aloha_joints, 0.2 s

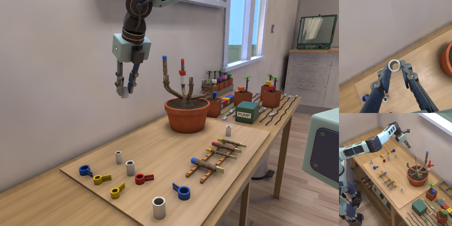R joints 16 67 71 89 87 -57 65, 666 258 221, 48 10 -87, 21 -98 0, 27. Torso joints 424. Camera -50 416 376, 86 -38 -33, -42 -91 -4
[0.286, 1.171, 1.231, 1.557, 1.516, -0.997, 1.135, 0.19, 0.424]

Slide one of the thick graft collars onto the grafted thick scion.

[0.371, 1.128, 1.266, 1.548, 1.587, -1.007, 1.047, 0.18, 0.424]
